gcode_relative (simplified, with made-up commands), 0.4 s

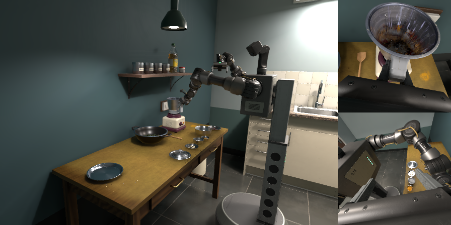R 400 -127 580, -27 83 -49, 95 30 -2, 110. L 729 -39 248, 68 -19 -71, -27 -96 0, 23. Camera -173 1601 612, 51 -83 -22, -85 -53 2

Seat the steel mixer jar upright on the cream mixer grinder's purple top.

T2 G91 G1 X-0.1 Y-0.1 Z-20.0 A0.0 B0.0 C0.0 S0.0
